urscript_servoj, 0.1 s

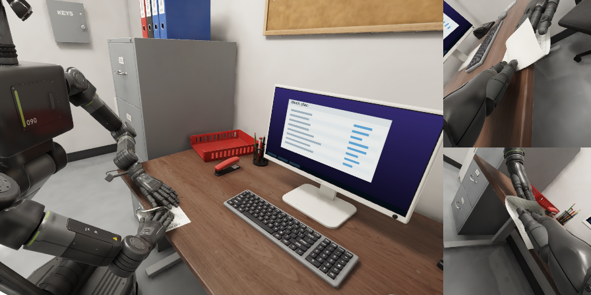R joints 72 33 -117 60 -3 51 57, 468 -113 691, -2 41 -91, -4 91 41, 28, tips 56 104 75, 30 142 99, 4 151 104, -19 145 98, -40 123 86. L joints 23 32 -62 111 -4 -58 51, 409 55 698, 19 -4 -98, -91 36 -19, 31, tips 55 -103 76, 27 -144 96, 4 -155 100, -17 -144 97, -40 -123 85. Torso joints 267. Camera 749 -667 1285, -10 91 -39, 99 12 2
servoj([1.2528, 0.5685, -2.0421, 1.0473, -0.0609, 0.8831, 0.9977]) # right
rq_move(182) # right
set_thumb([0.056, 0.104, 0.075]) # right
set_index([0.030, 0.142, 0.099]) # right
set_middle([0.004, 0.151, 0.104]) # right
set_ring([-0.019, 0.145, 0.098]) # right
set_little([-0.040, 0.123, 0.086]) # right
servoj([0.4086, 0.5526, -1.0785, 1.9387, -0.0747, -1.0201, 0.8846]) # left
rq_move(173) # left
set_thumb([0.055, -0.103, 0.076]) # left
set_index([0.027, -0.144, 0.096]) # left
set_middle([0.004, -0.155, 0.100]) # left
set_ring([-0.017, -0.144, 0.097]) # left
set_little([-0.040, -0.123, 0.085]) # left
set_torso([0.267])

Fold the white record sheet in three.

servoj([1.2436, 0.5627, -2.0300, 0.9590, -0.0517, 0.9438, 0.9997]) # right
set_index([0.027, 0.142, 0.098]) # right
set_middle([0.004, 0.152, 0.103]) # right
set_ring([-0.019, 0.146, 0.096]) # right
set_little([-0.040, 0.123, 0.085]) # right
servoj([0.4202, 0.5467, -1.0848, 1.9248, -0.0416, -1.0430, 0.8697]) # left
rq_move(213) # left
set_thumb([0.054, -0.103, 0.076]) # left
set_index([0.028, -0.143, 0.098]) # left
set_middle([0.004, -0.147, 0.109]) # left
set_ring([-0.018, -0.144, 0.097]) # left
set_little([-0.040, -0.122, 0.086]) # left
